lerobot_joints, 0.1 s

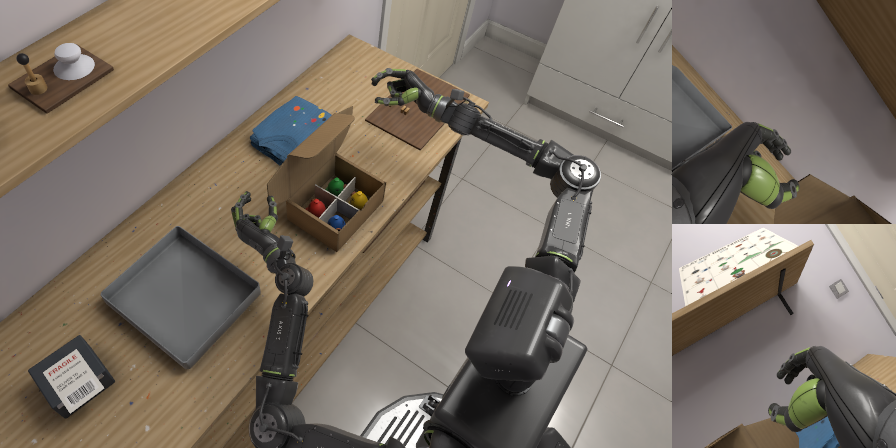R joints 131 76 -129 84 48 4 120, 623 -453 1073, 73 67 -15, 67 -66 33, 36, tips 15 21 125, 24 73 126, 7 73 125, -10 41 66, -21 39 60. L joints 68 15 -60 87 -2 -46 150, 674 -55 991, 55 -84 -1, -84 -55 0, 36, tips 15 -21 124, 24 -72 125, 6 -73 125, -10 -40 66, -21 -39 60. Torso joints 232. Base. Camera 83 477 2015, 33 -47 -82, -80 -61 3
{"right_j1.pos": 130.7, "right_j2.pos": 76.0, "right_j3.pos": -128.6, "right_j4.pos": 83.9, "right_j5.pos": 48.0, "right_j6.pos": 4.1, "right_j7.pos": 120.0, "right_grip.pos": 38, "right_thumb_x.pos": 15.3, "right_thumb_y.pos": 21.4, "right_thumb_z.pos": 124.5, "right_index_x.pos": 23.9, "right_index_y.pos": 72.5, "right_index_z.pos": 125.7, "right_middle_x.pos": 6.7, "right_middle_y.pos": 72.7, "right_middle_z.pos": 125.3, "right_ring_x.pos": -9.9, "right_ring_y.pos": 40.5, "right_ring_z.pos": 66.0, "right_little_x.pos": -21.3, "right_little_y.pos": 39.0, "right_little_z.pos": 59.8, "left_j1.pos": 67.6, "left_j2.pos": 15.5, "left_j3.pos": -59.9, "left_j4.pos": 87.4, "left_j5.pos": -2.4, "left_j6.pos": -46.0, "left_j7.pos": 149.7, "left_grip.pos": 38, "left_thumb_x.pos": 14.8, "left_thumb_y.pos": -21.3, "left_thumb_z.pos": 124.2, "left_index_x.pos": 23.7, "left_index_y.pos": -72.3, "left_index_z.pos": 125.4, "left_middle_x.pos": 6.3, "left_middle_y.pos": -72.6, "left_middle_z.pos": 125.0, "left_ring_x.pos": -10.0, "left_ring_y.pos": -40.2, "left_ring_z.pos": 66.3, "left_little_x.pos": -20.9, "left_little_y.pos": -39.4, "left_little_z.pos": 59.7, "t1.pos": 232.3, "forward.pos": 0.0, "left.pos": 0.0, "turn_left.pos": 0.0}

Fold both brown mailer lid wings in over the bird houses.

{"right_j1.pos": 124.3, "right_j2.pos": 71.9, "right_j3.pos": -129.4, "right_j4.pos": 76.8, "right_j5.pos": 44.7, "right_j6.pos": 12.1, "right_j7.pos": 133.3, "right_grip.pos": 38, "right_thumb_x.pos": 15.4, "right_thumb_y.pos": 21.5, "right_thumb_z.pos": 124.5, "right_index_x.pos": 24.1, "right_index_y.pos": 72.3, "right_index_z.pos": 125.9, "right_middle_x.pos": 6.6, "right_middle_y.pos": 72.7, "right_middle_z.pos": 125.4, "right_ring_x.pos": -9.9, "right_ring_y.pos": 40.6, "right_ring_z.pos": 66.2, "right_little_x.pos": -21.0, "right_little_y.pos": 39.0, "right_little_z.pos": 59.8, "left_j1.pos": 67.4, "left_j2.pos": 15.5, "left_j3.pos": -60.0, "left_j4.pos": 87.4, "left_j5.pos": -2.6, "left_j6.pos": -45.9, "left_j7.pos": 149.8, "left_grip.pos": 38, "left_thumb_x.pos": 14.9, "left_thumb_y.pos": -21.0, "left_thumb_z.pos": 124.3, "left_index_x.pos": 23.5, "left_index_y.pos": -72.0, "left_index_z.pos": 125.1, "left_middle_x.pos": 6.3, "left_middle_y.pos": -73.2, "left_middle_z.pos": 125.1, "left_ring_x.pos": -10.1, "left_ring_y.pos": -41.0, "left_ring_z.pos": 65.8, "left_little_x.pos": -20.5, "left_little_y.pos": -39.4, "left_little_z.pos": 59.7, "t1.pos": 233.3, "forward.pos": 0.0, "left.pos": 0.0, "turn_left.pos": 0.0}
